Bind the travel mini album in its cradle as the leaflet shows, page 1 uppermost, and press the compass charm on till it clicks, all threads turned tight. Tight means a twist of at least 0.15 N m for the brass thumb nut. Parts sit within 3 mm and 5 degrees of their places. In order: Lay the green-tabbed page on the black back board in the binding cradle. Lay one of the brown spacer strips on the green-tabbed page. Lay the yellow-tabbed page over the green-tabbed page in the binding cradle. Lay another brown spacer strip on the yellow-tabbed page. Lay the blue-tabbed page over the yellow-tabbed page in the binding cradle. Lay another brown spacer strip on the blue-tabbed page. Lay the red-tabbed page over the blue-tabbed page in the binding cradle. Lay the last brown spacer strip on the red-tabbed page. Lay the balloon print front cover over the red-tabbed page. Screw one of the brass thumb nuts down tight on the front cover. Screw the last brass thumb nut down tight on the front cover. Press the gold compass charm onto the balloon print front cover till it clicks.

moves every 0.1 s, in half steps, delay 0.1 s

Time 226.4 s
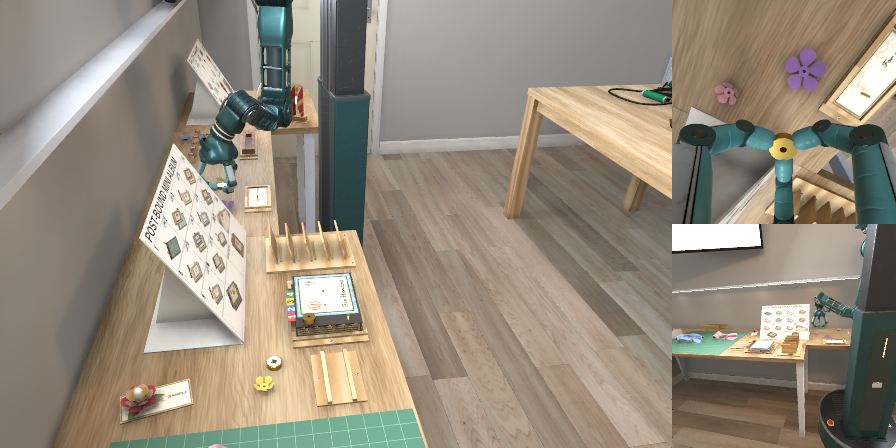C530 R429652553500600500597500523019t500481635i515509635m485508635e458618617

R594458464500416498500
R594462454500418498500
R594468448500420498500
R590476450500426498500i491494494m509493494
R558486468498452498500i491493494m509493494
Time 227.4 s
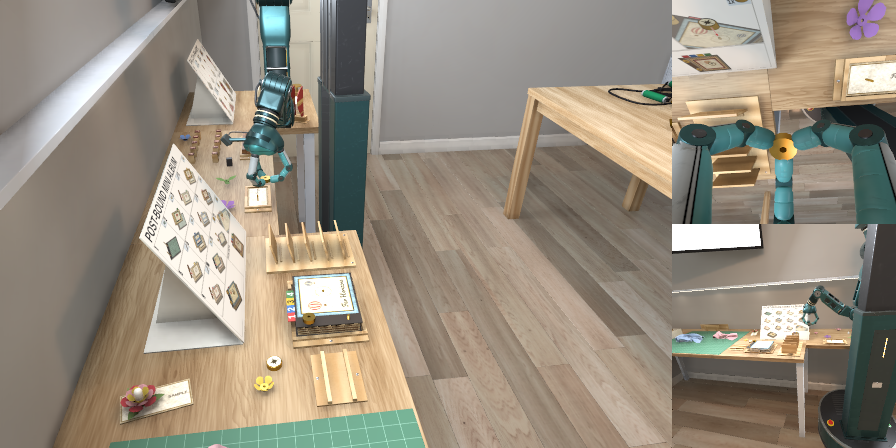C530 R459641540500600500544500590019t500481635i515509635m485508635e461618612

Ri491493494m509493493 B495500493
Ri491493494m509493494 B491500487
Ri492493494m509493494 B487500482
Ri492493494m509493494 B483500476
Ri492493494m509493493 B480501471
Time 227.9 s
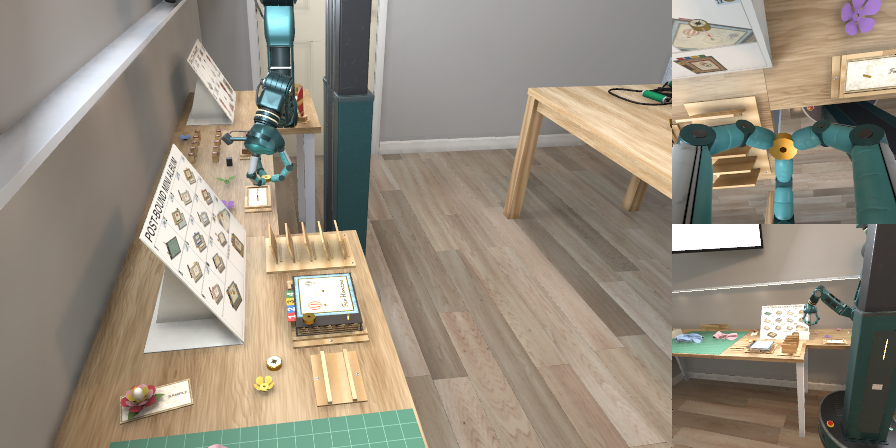C530 R459641542500600500548500588019t500481635i515509635m485508635e464618614

Ri492493494m509493493 B476501465
Ri492493494m508493493 B472501462
Ri492493494m508493493 B468501458
Ri492493494m508493494 B466501453
Ri492493494m508493494 B463502447
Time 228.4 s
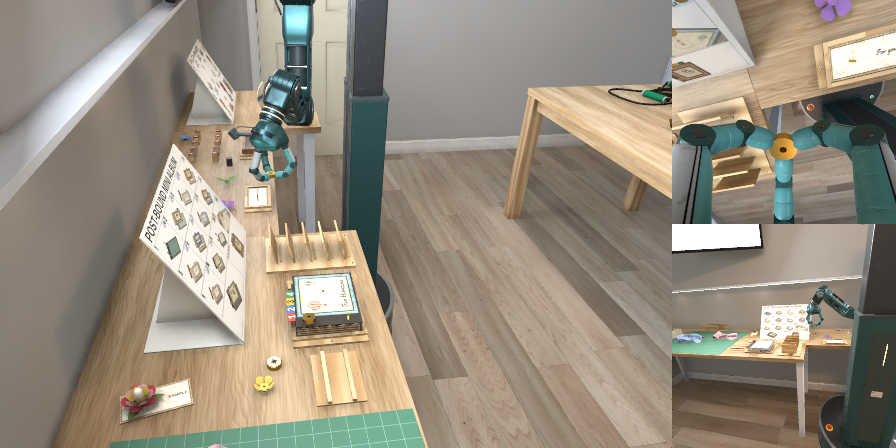C530 R462641548500600499560500580019t500481635i515509635m485508635e475618618

R500500500i491492494m509492494 B460502443
Ri491492494m508492494 B456502440
Ri492492494m508492494 B454503437
Ri492492493m508492493 B451503431
Ri492492493m508492493 B449503429
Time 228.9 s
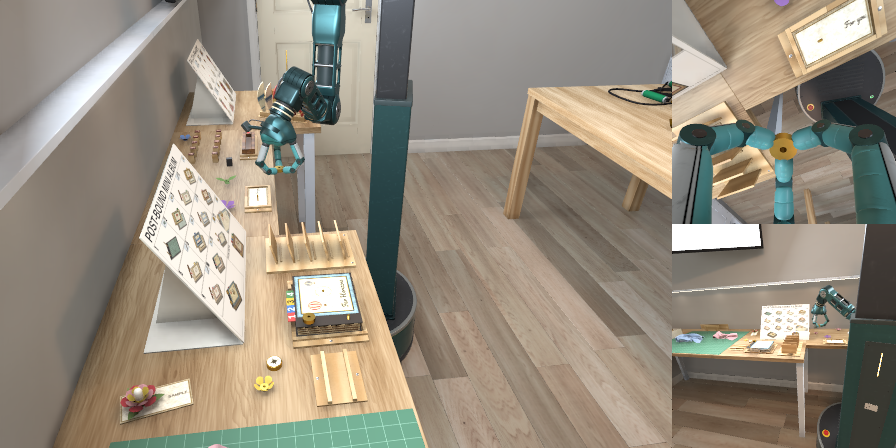C530 R467641558500600499576500565019t500481635i515509635m485508635e495618623

Ri492492493m508492493 B446504427
Ri492492494m508492494 B444504423
R500500500i492492494m508492494 B443504422
Ri492492494m508492494 B442505419
Ri492492494m508492494 B440505417
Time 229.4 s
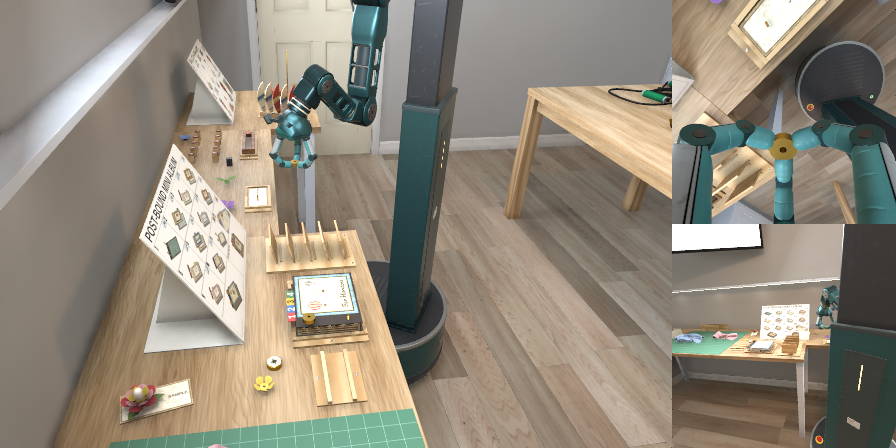C530 R477641567500600499591500541019t500481635i515509635m485508635e521618622

Ri492492494m508492494 B439505416
Ri492492494m508492494 B438505415
Ri492492494m508492494 B437506413
Ri492492494m508492494 B436506413
Ri492492494m508492494 B436506413
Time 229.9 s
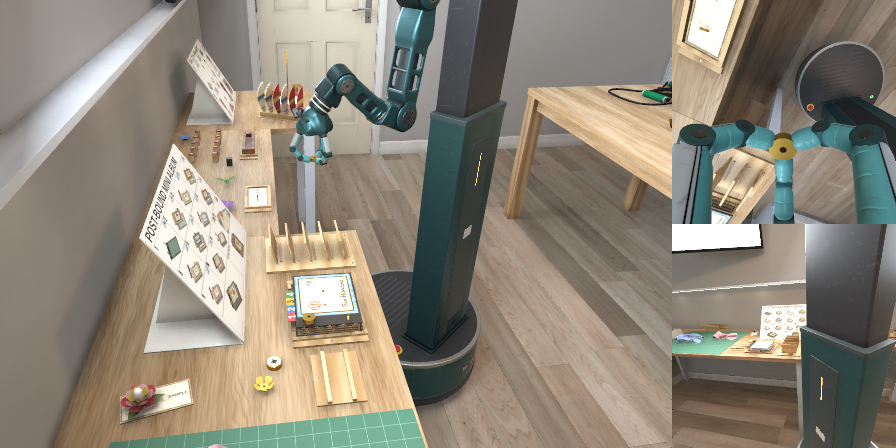C530 R490641574500600499600500510019t500481635i515509635m485508635e550618612

Ri492492494m508492494 B437506415
Ri492492494m508492494 B437506414
Ri493492494m508492494 B437506415
Ri493492494m508492494 B438505416
Ri493492494m508492494 B439505417
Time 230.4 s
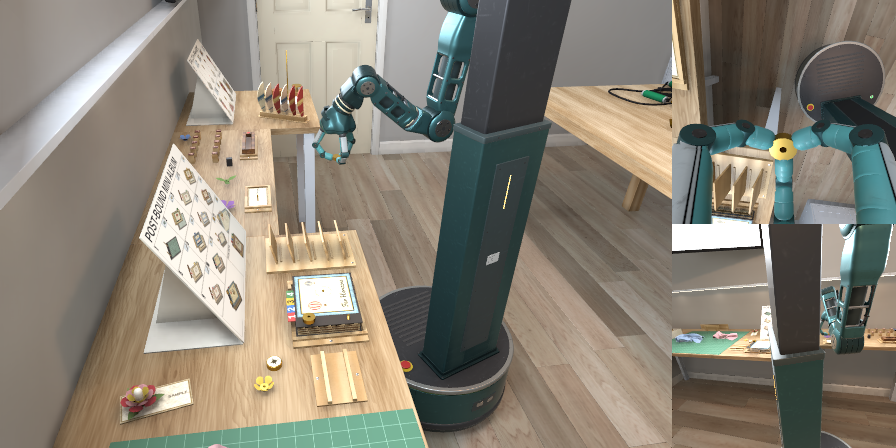C530 R506641576500600500597500478019t500481635i515509635m485509635e574618593

Ri493492494m508492494 B440505417
Ri493492494m508492494 B441505419
R498500500i493492494m508492494 B443505422
Ri493492494m508492494 B445505424
Ri493492494m508492494 B447505428
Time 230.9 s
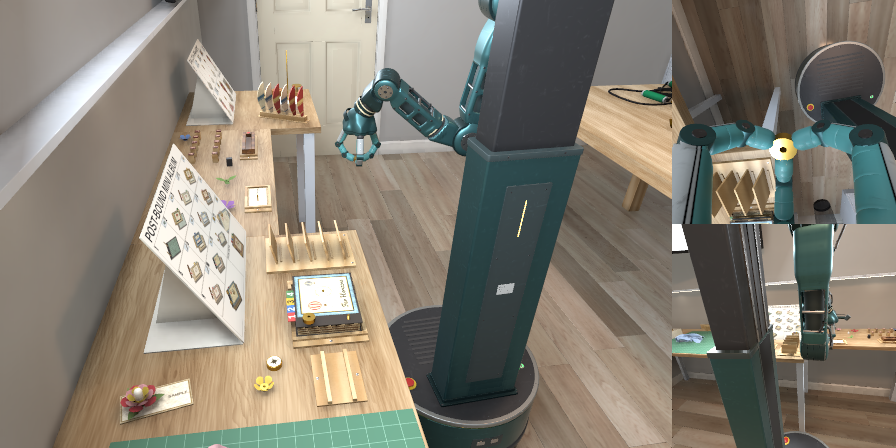C530 R520641574499600500586500449019t500481635i515509635m485509635e591618569

Ri493492494m508492494 B450504433
Ri493492494m508491494 B452504437
Ri493492494m508491494 B454504440
Ri493492494m508491494 B457503445
Ri493492494m508491493 B460503450
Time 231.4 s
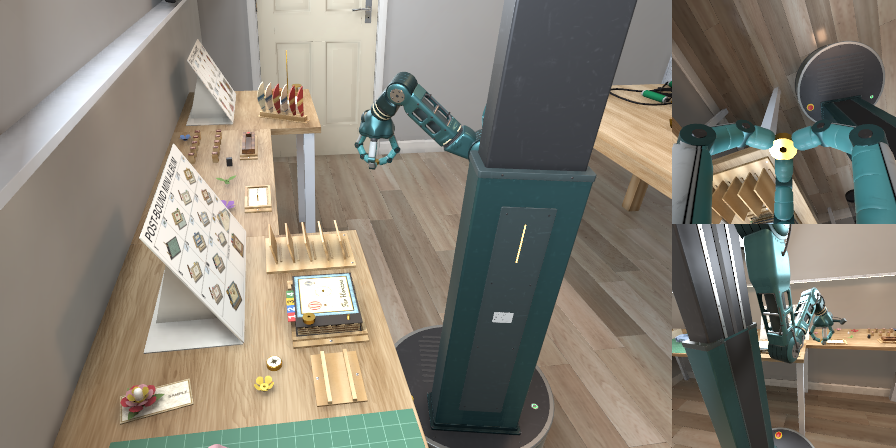C530 R531641569499600500570500429019t500481635i515509635m485509635e598618545

R498500501i493492494m508491493 B463502454
Ri493492494m507491493 B467502459
Ri493492494m507491493 B470502463
Ri493492494m507491494 B473501468
R500500500i493492494m507491494 B476501474
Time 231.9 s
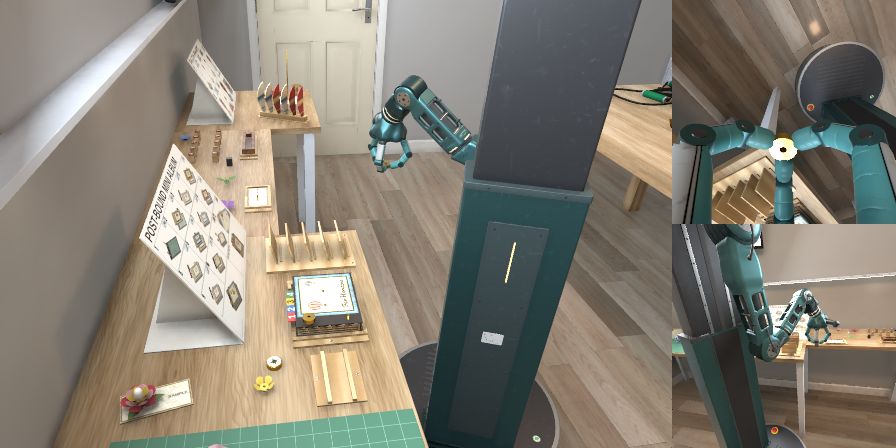C530 R538641563499600500556500417019t500481635i515509635m485508635e600618527

Ri493491494m507491494 B480501479
Ri493491494m507491494 B484501482
Rt500508495i493491494m507491494 B488501486
Ri493491494m507491494 B492501490
Ri493491494m507491494 B495501493
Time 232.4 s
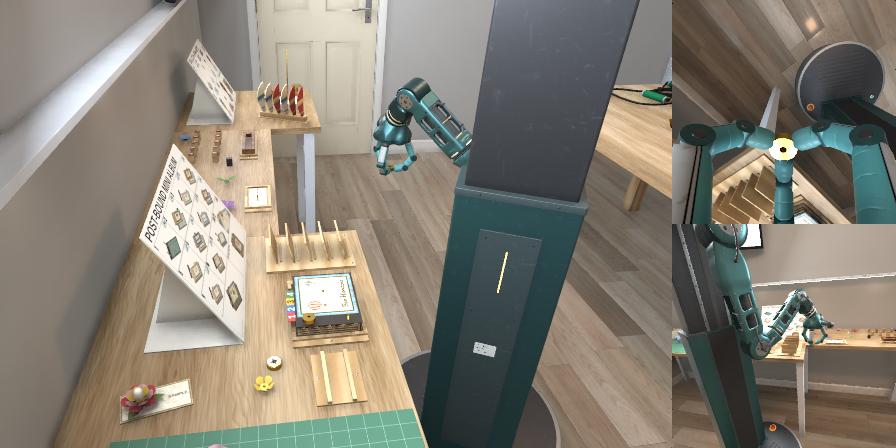C530 R540641559500600500550500413019t500481635i515509635m485508635e599618518

Ri493491494m507491494
Ri493491494m507491494
Ri493491494m507491494
Ri493491494m507491494
Ri493491494m507491494
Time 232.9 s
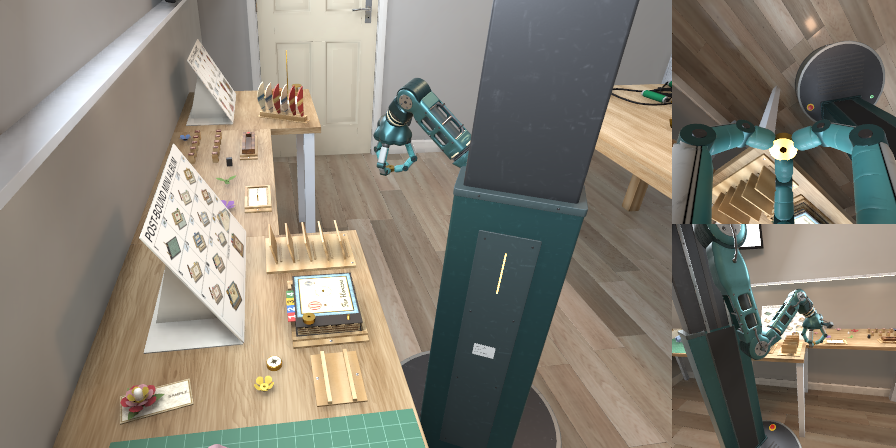C530 R540641559500600500549500413019t500481635i515509635m485508635e599618517

Ri493491494m507491494
Ri493491494m507491494
Ri493491494m507491494
Ri493491494m507491494
Ri493491494m507491494
Ri493491494m507491494 B500500500
Ri493491494m507491494 B496500505
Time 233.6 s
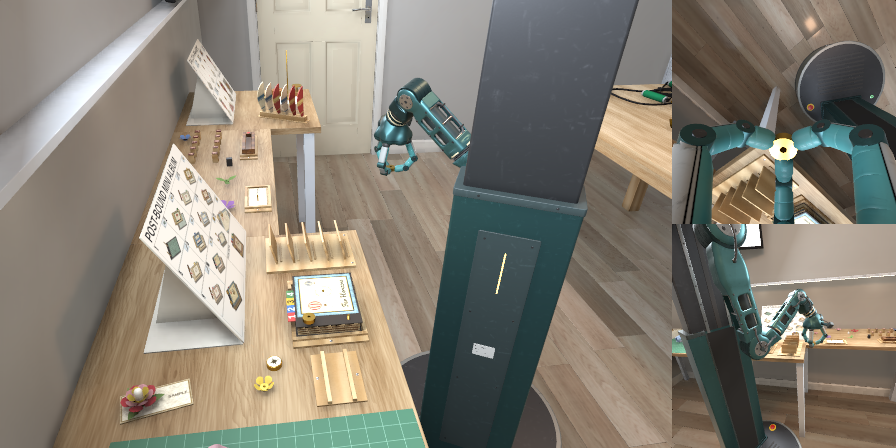C530 R540641559500600500549500413019t500481635i515509635m485508635e599618517

Ri493491494m507491494 B489500515
Ri493491494m507491494 B479499531
Ri493491494m507491494 B470498549
R496498493i493491494m507491494 B461497562
R496498493i493491494m507491494 B454496572
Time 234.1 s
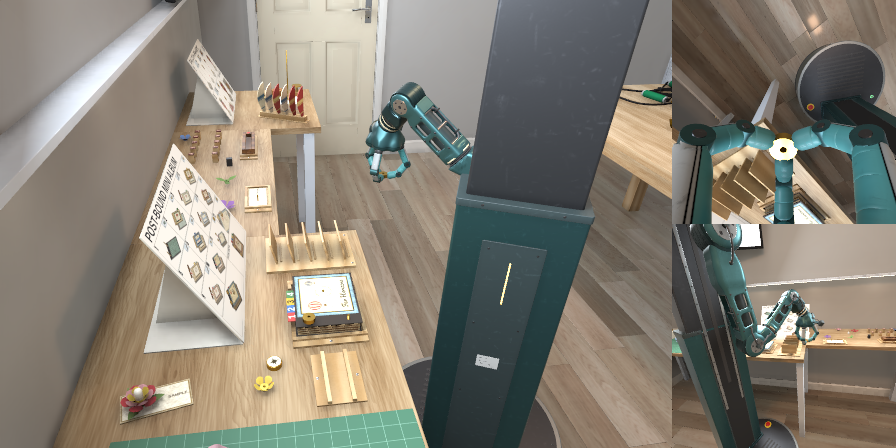C530 R533641545499600500556500417019t500481635i515509635m485508635e595618509

Ri493491494m507491494 B448495578
Ri493491494m507491494 B445494583
Ri493491494m507491494 B443494584
Ri493491494m507491494 B442494583
Ri493491494m506491494 B442494580
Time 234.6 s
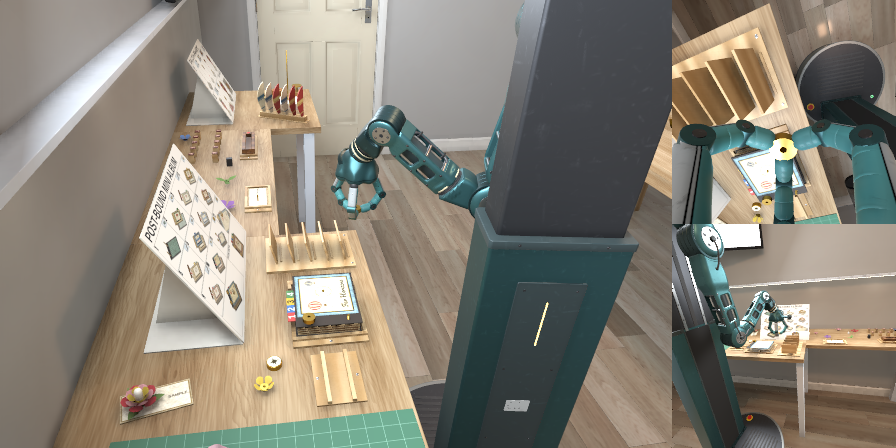C530 R514641497500600500576500435019t500481635i515509635m485508635e584618481

R502500500i494491494m506491494 B445494575
Ri494491494m507491494 B450495567
Ri493491494m507491494 B456496556
Rt500508495i493491494m507491494 B463496547
Ri493491494m507491494 B472497536
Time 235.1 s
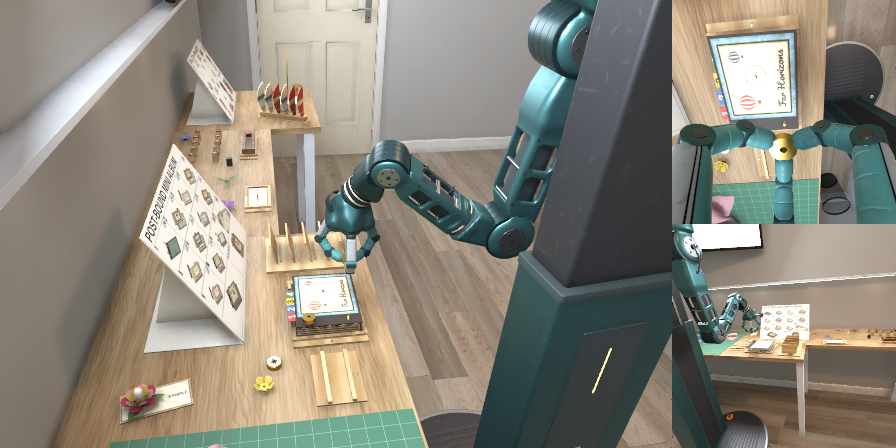C530 R510641448500600500590500457019t500481635i515509635m485509635e582618450

R500500504i493491494m507491494 B482498521
R500500506i493491494m507491494 B492498507
R499500508i493491494m507490494
Ri493491494m507490494
Ri493491494m507490494
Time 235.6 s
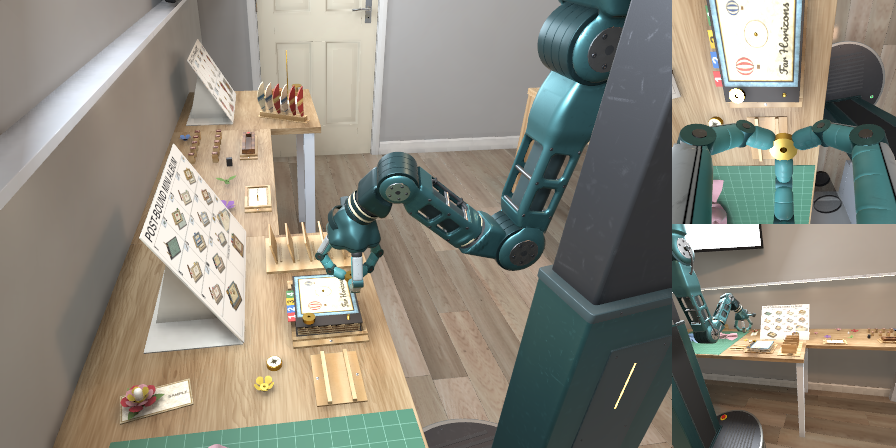C530 R511641438500600500592500461019t500481635i516509635m485509635e583618440

Ri493491494m507490494
Ri493491494m507490494
Ri493491494m507490494
Ri493491494m507490494
Ri493491494m507490494
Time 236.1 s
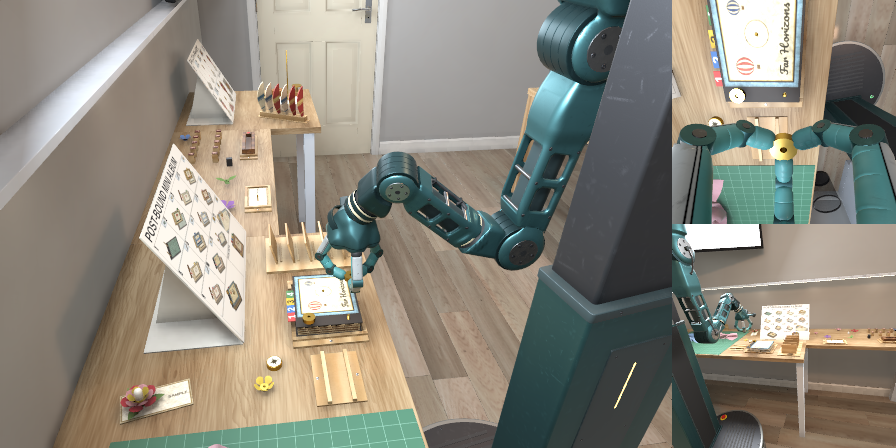C530 R511641437500600500592500462019t500481635i516509635m485509635e583618440

Ri493491494m506490494
Ri494491494m506490494
Ri494491494m506490494 B500500500
Ri494490494m507490494
R500502500i493490494m507490494e506490500
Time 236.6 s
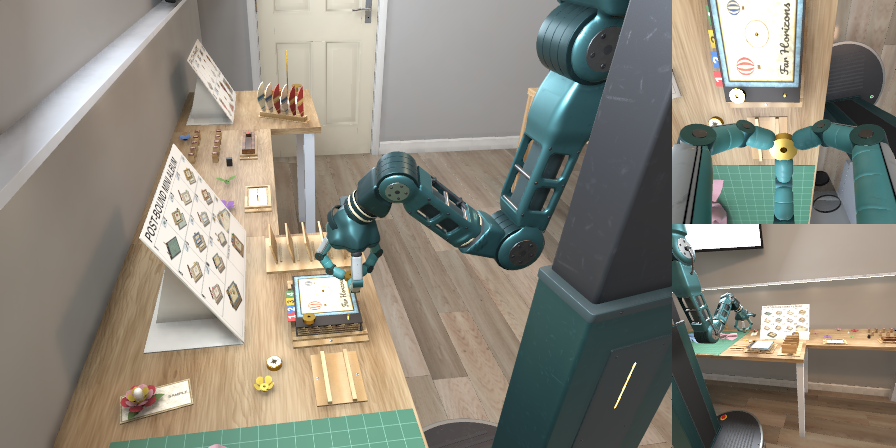C530 R511641437500600500592500462019t500481635i516509635m485509635e583618440

Ri493490494m507490494e512482503
Ri493490494m507490494e514476503
Ri493490494m507490494e516474503
Ri494490494m506490494e518468503
Ri494490494m506490494e518464503
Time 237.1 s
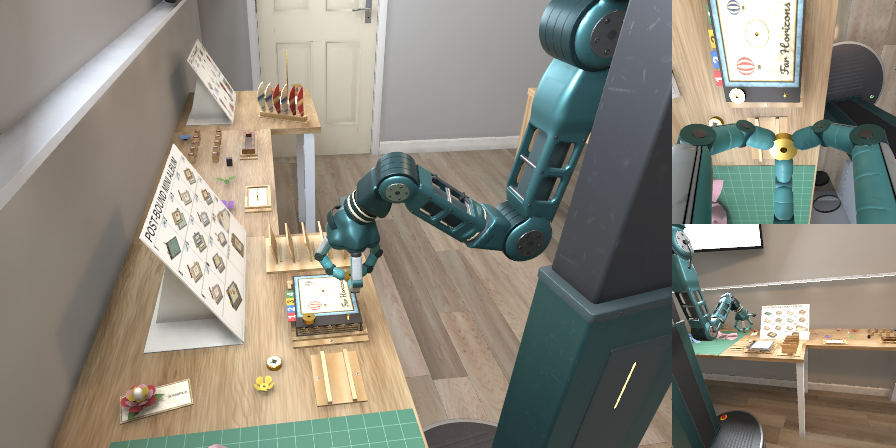C530 R511641437500600500592500462019t500481635i516509635m485509635e585613441

Ri494490494m506490494e518462503
Ri493490494m507490494e516460503
Ri493490494m507490494e516458503
Ri494490494m506490494e514458503
Ri494490494m506490494e512458503
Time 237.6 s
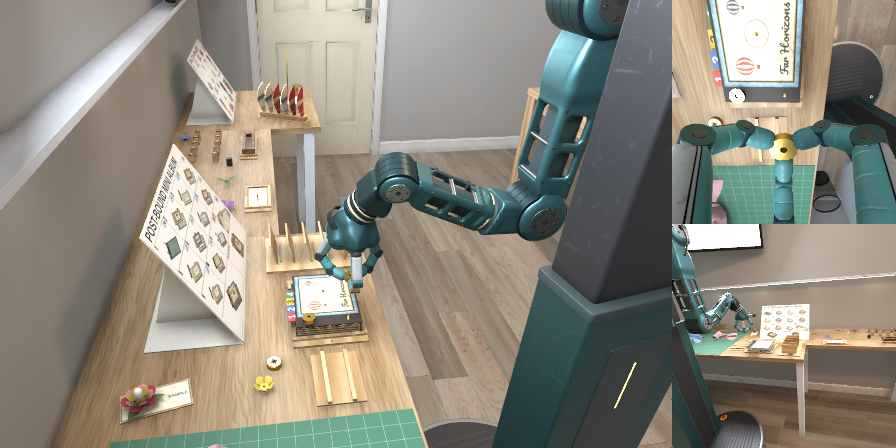C530 R511641437500600500592500462019t500481635i516509635m485509635e589603441

Ri494490494m506490494e512458503
Ri494490494m506490494e510458503
Ri494490494m506490494e508462501
R500498500i494490494m506490494e506468500
Ri494490493m506490493e504476500
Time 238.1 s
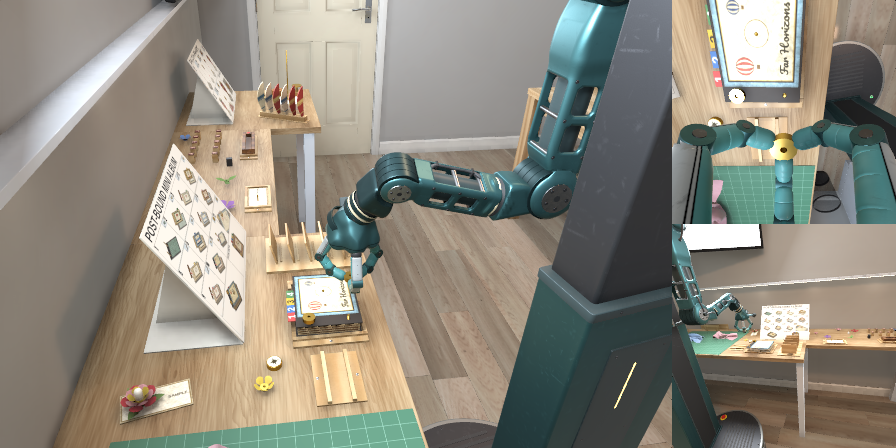C530 R511641437500600500592500462019t500481635i516509635m485509635e592592442

Ri494490493m506490493e502480500
R500498500t500509495i494490494m507490494
Ri493490494m507490494
Rt500510494i492489493m508489493
Ri492489494m508489493
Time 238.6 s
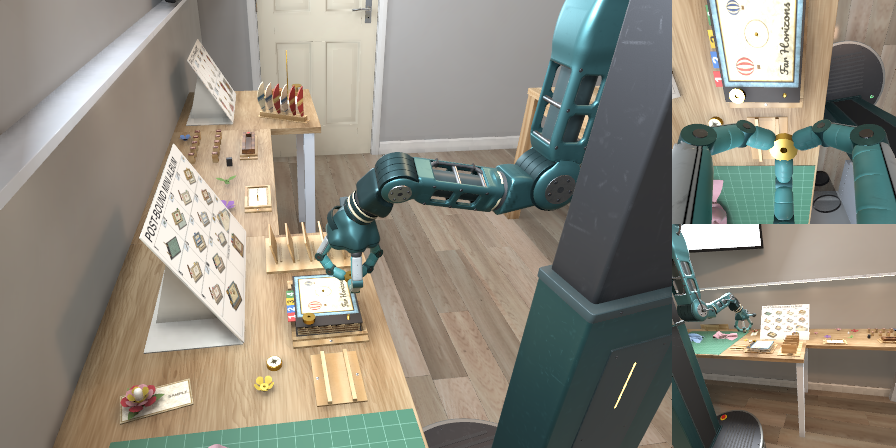C530 R511641437500600500592500462019t500482635i516509634m485509635e592588442

Rt500508495i493490493m508489493
Ri493490493m507490493
Ri493490493m507490493
R502518502500496500500i493490494m507490493
R502554506500488500500i493490494m507490493
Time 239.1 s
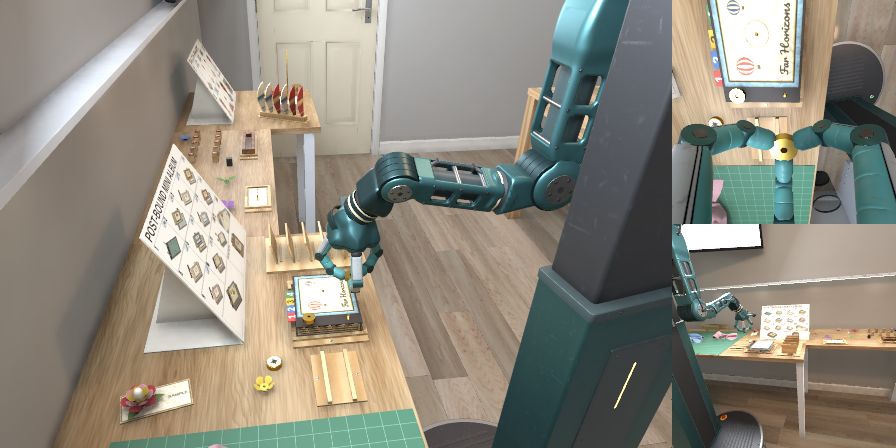C530 R511641437499600500593500462019t500482635i516509634m485509635e592588442

R503584508500482500500i493490494m507490494
R505596508500480500500i493490494m507490494
R506580506500484500500i493490493m507490493
R502540504500490502500i493490493m507490493
Ri493490494m507490494
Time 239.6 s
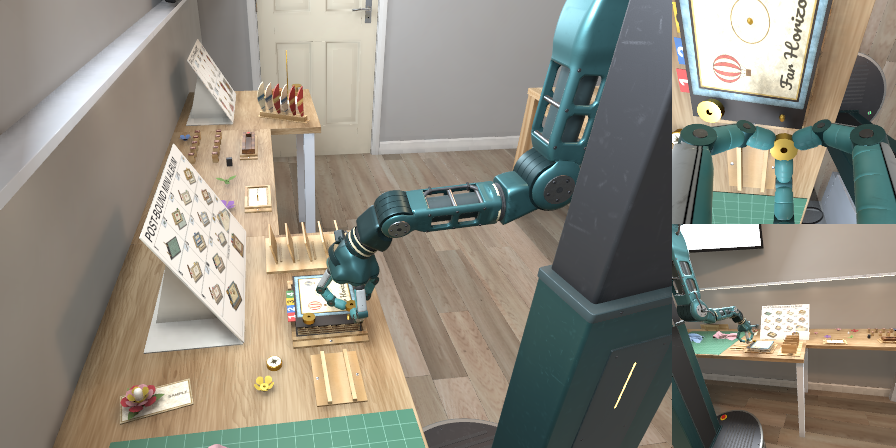C530 R512661439501600500597499476019t500482635i516509634m485509635e592588442

Ri493490494m507490494
Ri493490494m507490494
R500506504i493490493m507490493
R495518514500496500500i493490493m507490493
R493526518500494502500i493490494m507490493
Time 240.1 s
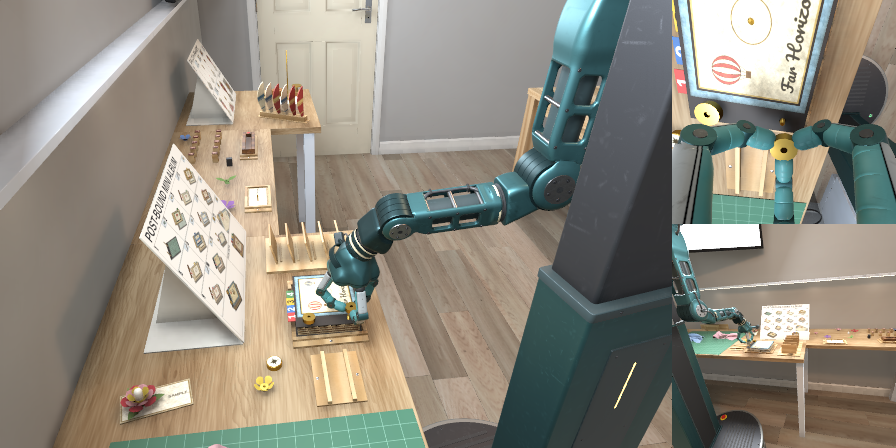C530 R511663440500600500597500477019t500482635i516509634m485509635e593588442

R493522512i493490494m507490493
R498516504i493490494m507490493
R500512500i493490494m507490494
R502510500i493490494m507490494
R500504500i493490494m507490494
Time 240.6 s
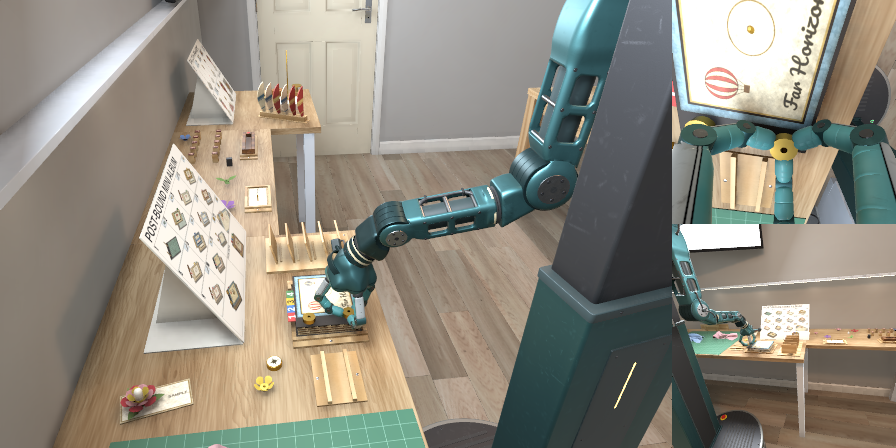C530 R510668442499600500598501479019t500482635i516509634m485509635e591588442

Ri493490494m507490494
Ri493490493m507490493
Ri493490494m507490494
R500500500500502498500t500505498i495491495m505491495
R500500502500506498500t500504498i496492496m504492496
R500500502500520498500t500503498i496493496m504493496
R500502502500548498500t500503498i497493497m504493497
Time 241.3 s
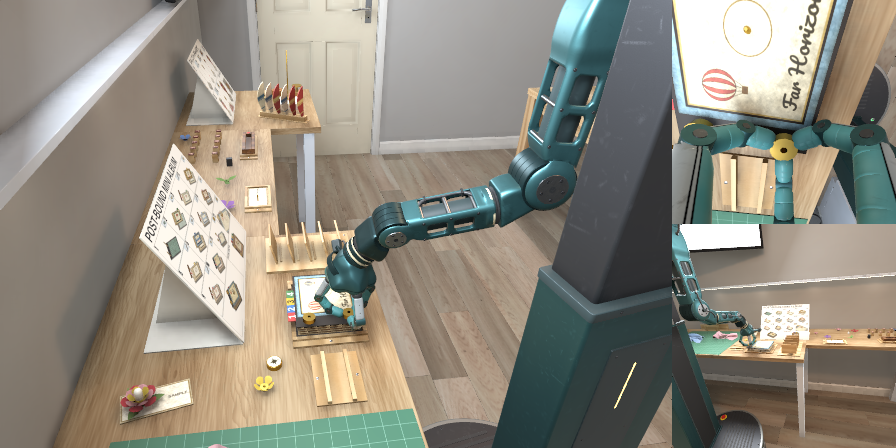C530 R510668442499600500597500476020t500481635i516509635m485509635e590588442

R500502500500570498500t500504498i497494497m503494497
R500500500500586500500t500505497i497494497m504493496
R500500500500598500500i496493497m504493496
R498502500500606500500i496493497m504493496
R498500500500608500500i496493496m504493496
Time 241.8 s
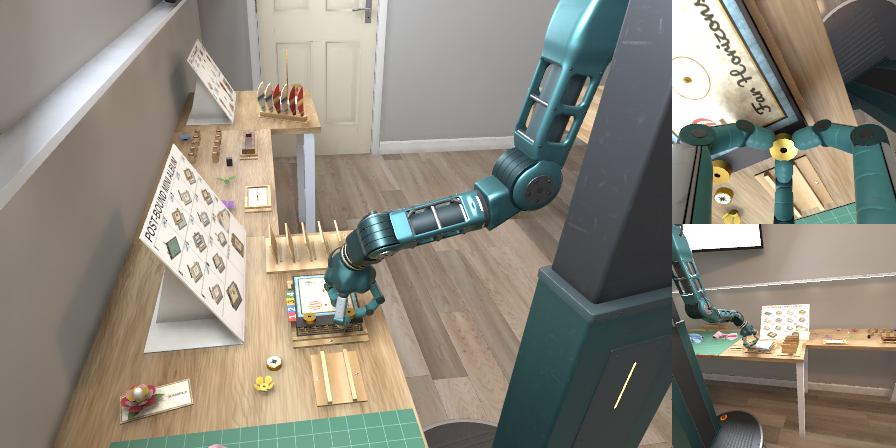C530 R510668442500600499557500418020t500481635i516509635m485509635e583587440

R500500500500608500500i496493496m504493496
R500500500500606498500t500505497i496493496m504493496
R498500500500606498500i496493496m505493496
R500500500500606498500t500506497i496493496m505493496e420464496
R500500500500606498500i496493496m505493496
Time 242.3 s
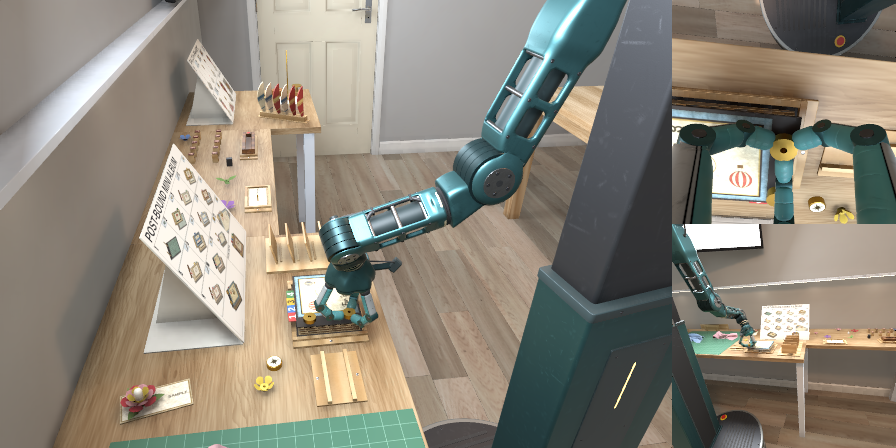C530 R510668442499600500463500407020t500481634i516509634m485509635e565583437

R500500500500606500500i496493496m505492496
R498500500500606500500i496493497m505492496
R498500500498606500500t500505498i496493497m505493496
R498500500498606500500i496493497m504493496
R500500500500606500500i496493496m504493496
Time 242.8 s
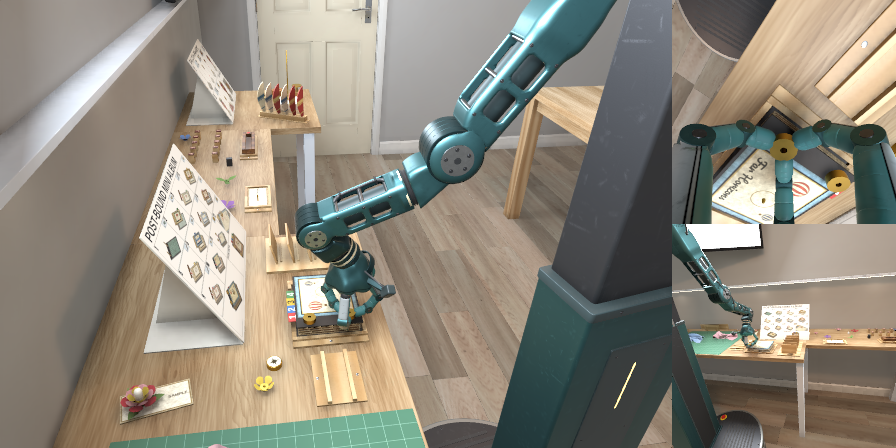C530 R510668442500600500402500479020t500481635i516509635m485509635e549575440

R500500500500606500500i496493496m504493496
R498500500498606500500i496493496m504493496
R498500500498606500500i496493497m504493496
R500500500500606500500i497493497m504493496
R500500500500604500500i497493497m504493496
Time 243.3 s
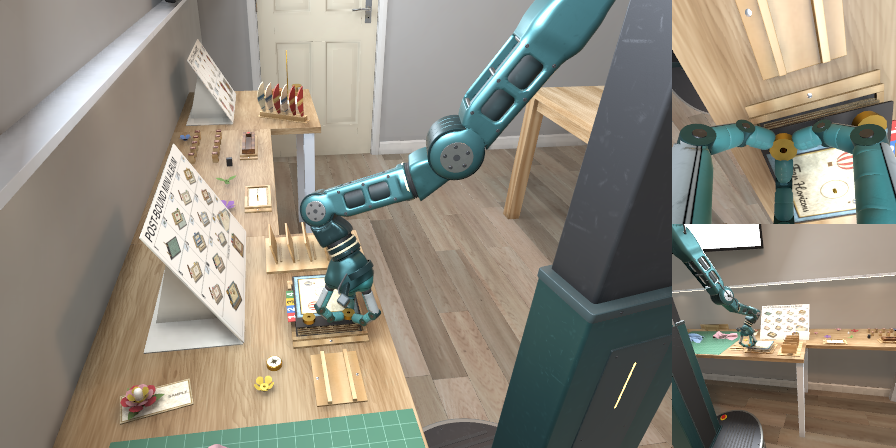C530 R510668443500600500428500569020t500481635i516509635m485509635e553577447

R500500500500604502500i496493497m504493497
R500500500500606502500i497493497m504493497
R500500500500606502500i497493497m504493496
R500500500500606500500t500504498i497494497m504493497
R500500500500606500500i497494497m504493496
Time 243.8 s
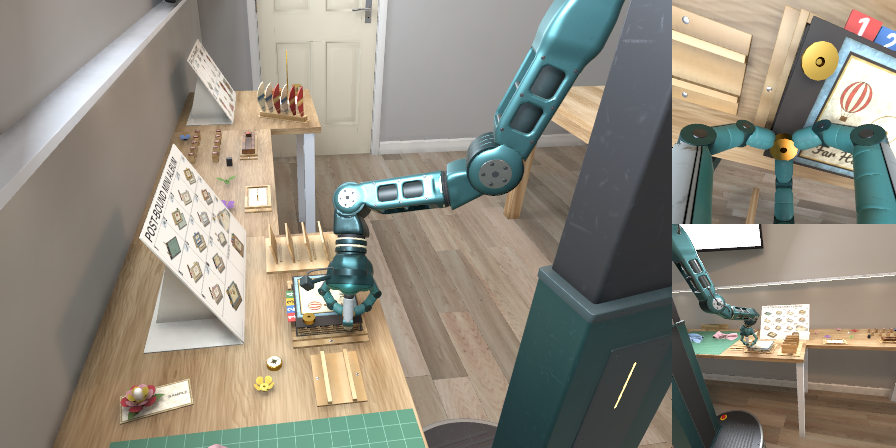C530 R510668442500600500516500599020t500481635i516509635m485509635e571584447

R500500500500606502500i497494497m504493496
R500500500500606502500i497494497m504494496
R500500502502598502500i497494497m504494496
R500500500502586502500i497494498m504494497
R500500498500574502500i497494497m503494497
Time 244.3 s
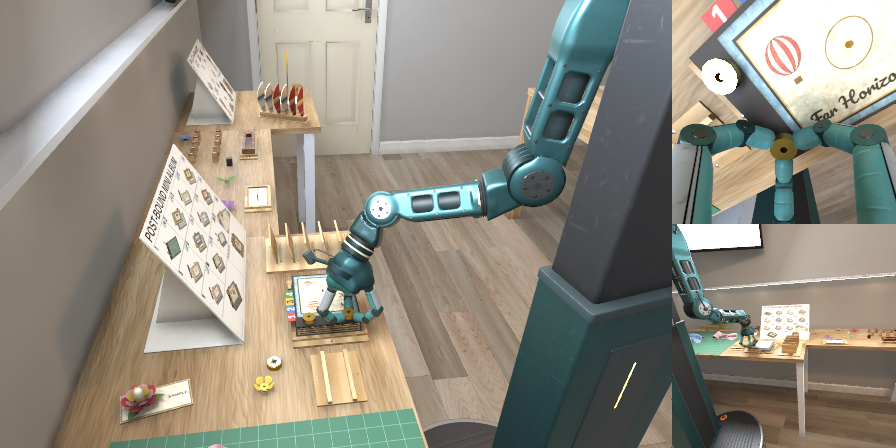C530 R510668443500600500589500546020t500481635i516509635m485509635e586587443

R500500498500548502500i497494497m503494497
Ri497494497m503494497
R500500500i497494497m503494497
Ri497494497m503494497
R500500500498500498500t500503498i498495498m503495498
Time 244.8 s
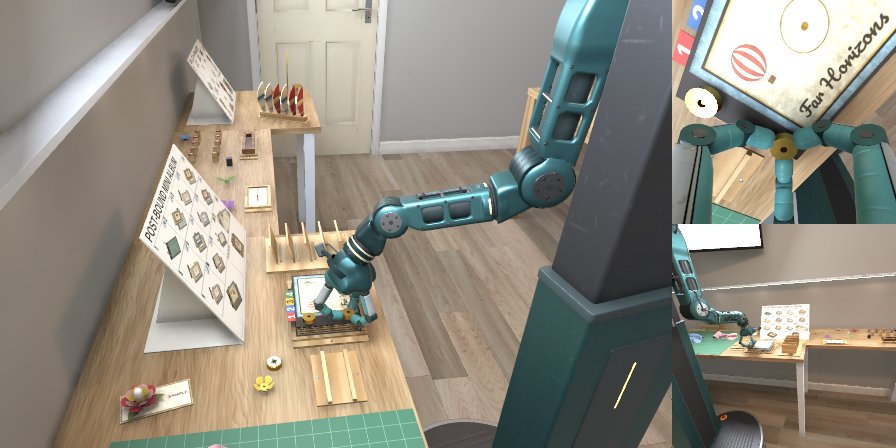C530 R510668442499600500598501519020t500481635i516509635m485509635e590587442

Rt500501499i499498499m501498499
R500498500500498500500t500499500i501500500m499500500
R500498500500494500500t500499500
R500498500500488500500t500498500i501501500m499501500
R500500500500464498500t500498500i502501500m498501500
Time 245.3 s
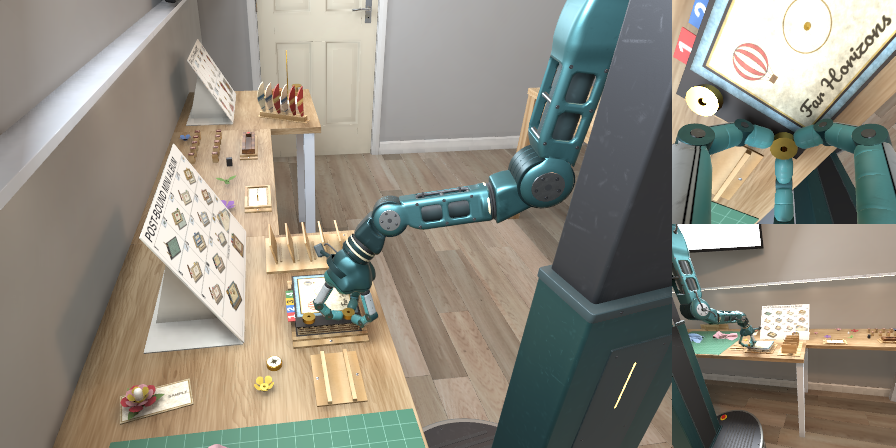C530 R510668442500600500597500522023t500480636i517510636m483510636e590587442

R500500500500436500500t500497500i503501500m497501500
R500500502500418500500
R498500502500406500500
R498500502500396500500m499501500
R498500500498394500500
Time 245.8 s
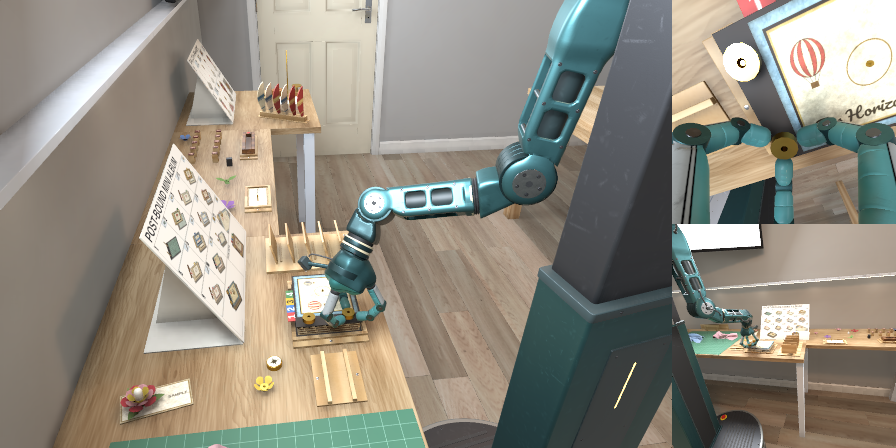C530 R510668442500600501563499578029t500476636i520512636m481511636e584587444

R498500500498394500500t500499501m499501501
R498498502500394500500i501500501
R500498502500392498500
R500500500500394498500
R498500500502394498500
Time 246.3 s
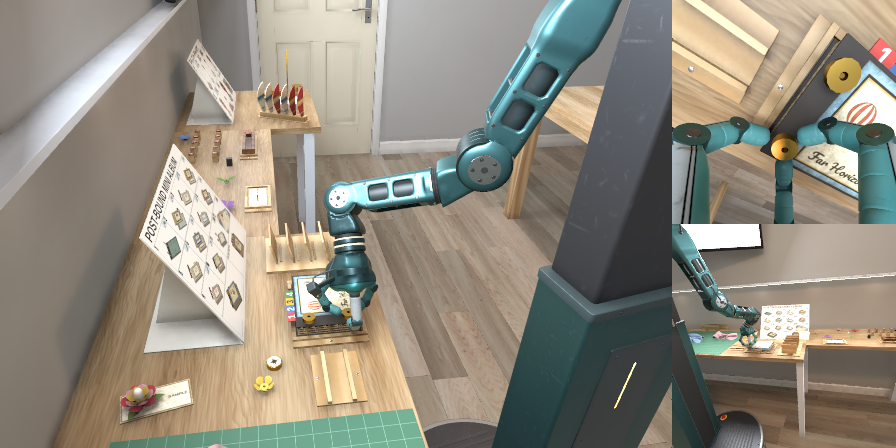C530 R510667442499600500471500596031t500476636i521512637m480512637e566583448

R500500500502392498500
R500500500500394498500
R500500500500394498500
R498498500500394500500
R500498498500394500500
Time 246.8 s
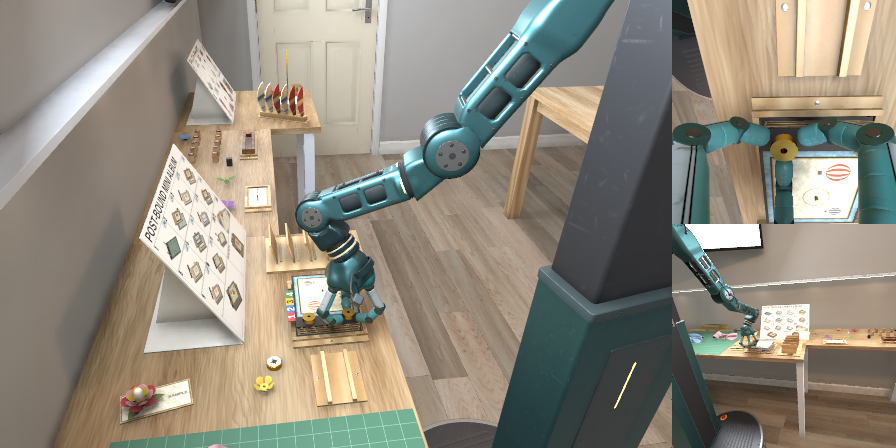C530 R510668443500600500404500529031t500475636i521512637m480512637e550575445

R500500498502394500500
R500500498502394500500
R500500498500394500500
R502500500500396500500
R502500500502394500500
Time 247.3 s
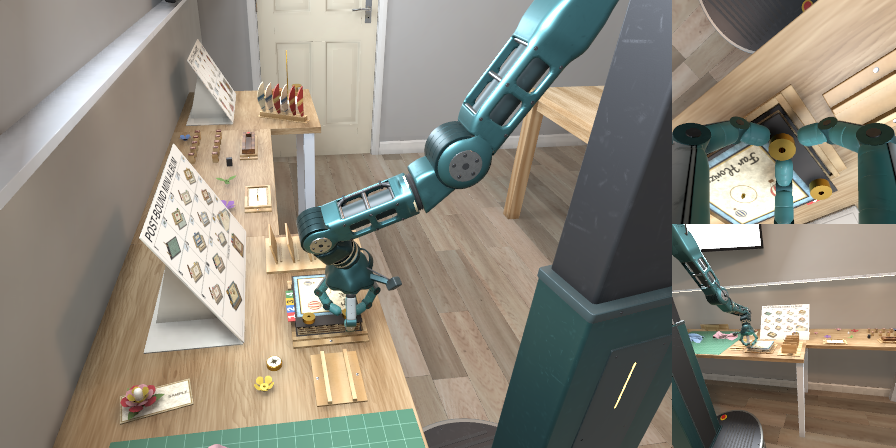C530 R510667442500600499422500437031t500475636i521512637m480512637e552576438

R502500500502394500500
R502500498500394500500
R502500500500394502500
R502500500500394502500
R502500500500394500500
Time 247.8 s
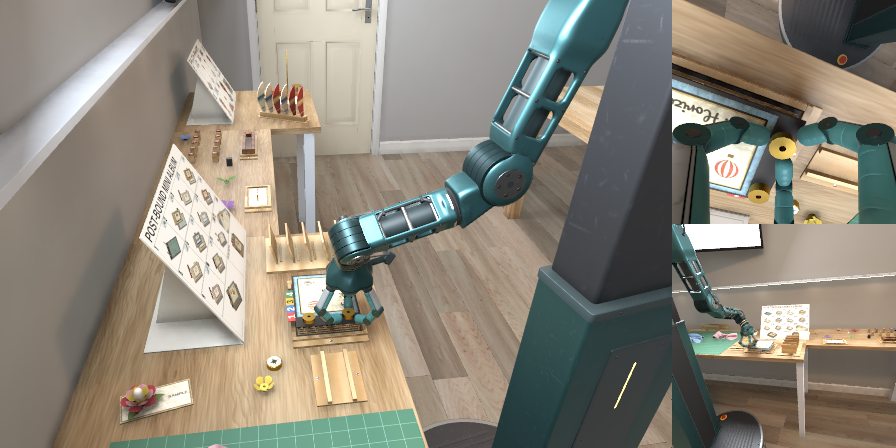C530 R510667442500600500509500400031t500475636i521512637m480512637e569584437

R502500500500396500500
R502502500498396502500
R502502500498400502500
R502500500498410502500
R500500500498420502500
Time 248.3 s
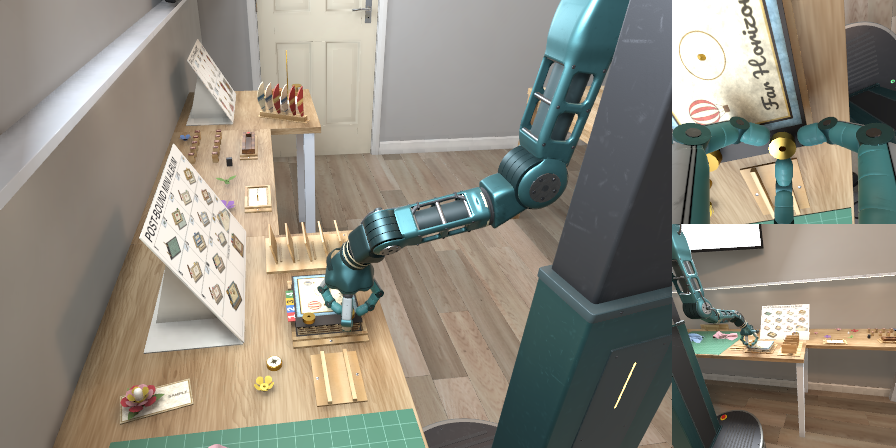C530 R511668442501600500585499448031t500475636i521512637m480512637e586587441

R498500502500440502500
R498500502500470502500
hold
hold
hold
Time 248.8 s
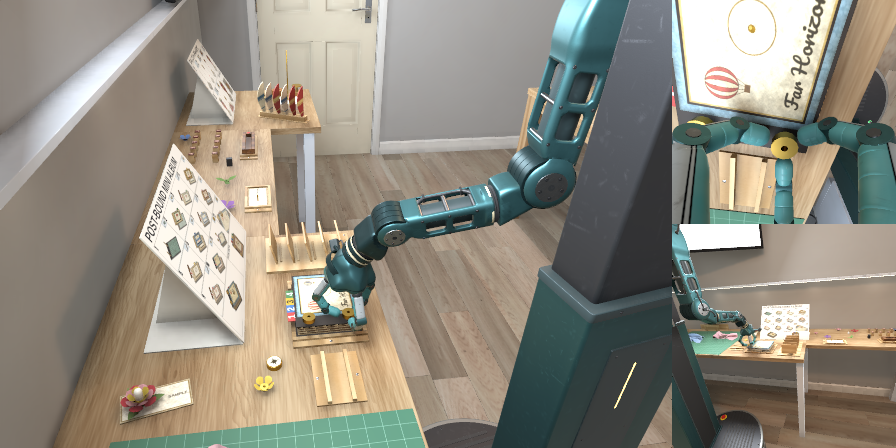C530 R510667442500600500598500481031t500475636i521512637m480512637e590587442

R502500502t500505500i495497500m505497500
R502500502500502500500
R500500502500506500500t500505500m504498500
R500500500500514500500t500503498i495497497m504498497
R502500500500540498500t500506495i491495493m508495493
R502500498500566498500
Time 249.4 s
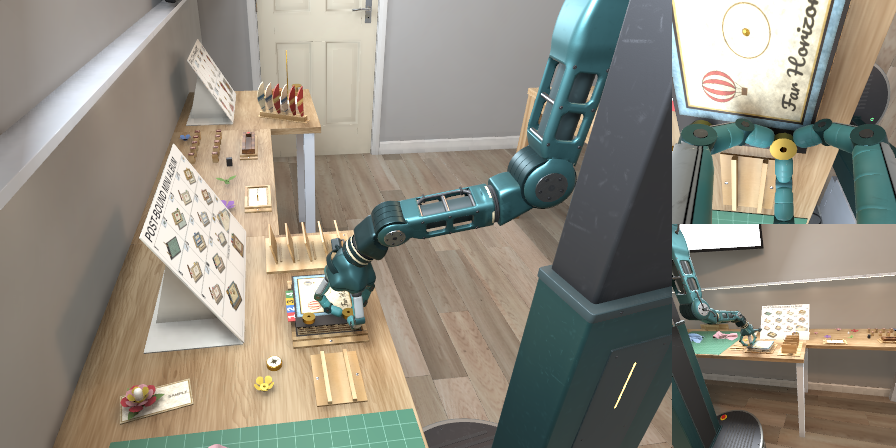C530 R510667443500600500597500476022t500480637i517510637m484509637e590587442

R498500498502584500500t500504497i493496495m507496495
R496498500502596502500t500504498
R496498500500604502500i493496495
R498498500500606500500m507496496
R498498500500608498500
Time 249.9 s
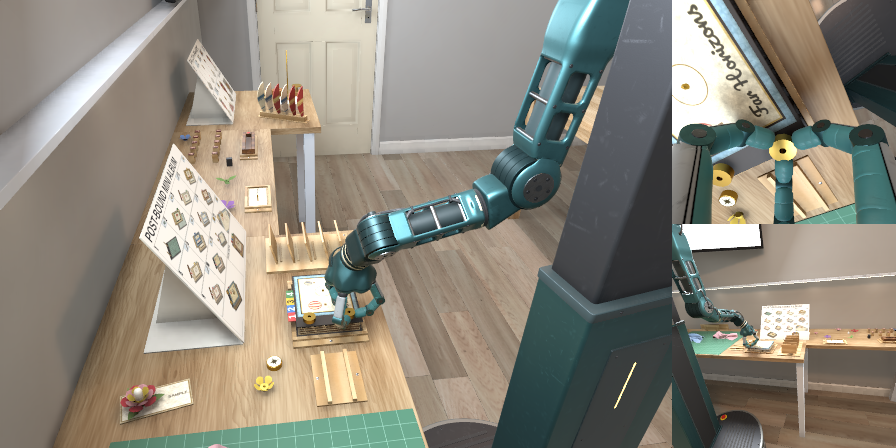C530 R511668443499600500553500415020t500481635i516509635m484509635e581586440

R496498500500608498500i494497496m506496496
R496498500500608498500
R498498500500606500500t500503498m506497497
R498498500498606500500
R498498500498606498500i495497497m505497497
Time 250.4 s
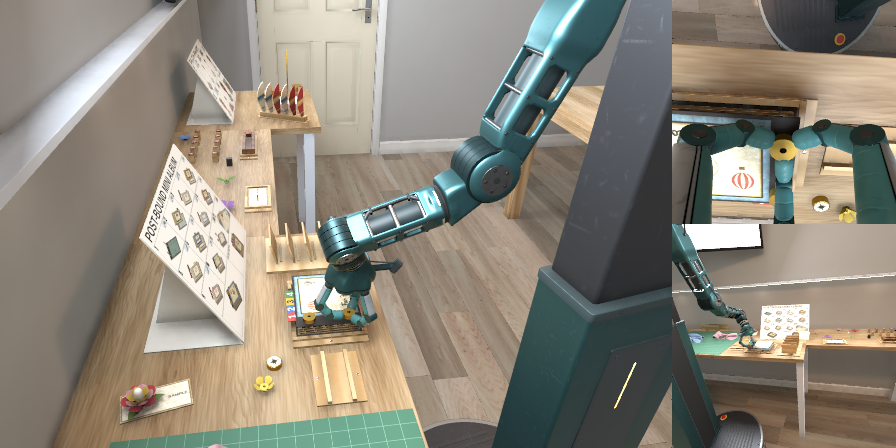C530 R510668442499600501459500409020t500481635i516509635m485509635e562581436

R498498500498608498500
R498498500498608500500
R500498500498608500500
R500498500496606500500
R500500500496608500500
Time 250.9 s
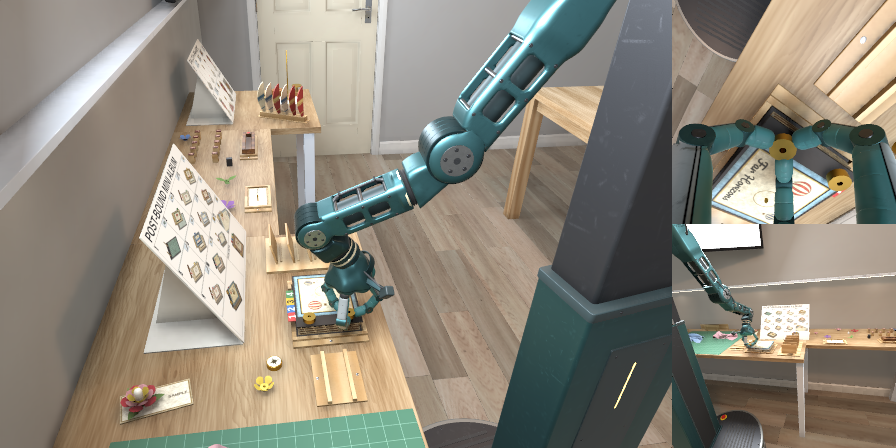C530 R510668443500600502402500482020t500481635i516509635m485509635e549575441

R500500500498608500500
R500498500498608502500
R500498500500606502500
R500500502500606500500
R502500502498606500500
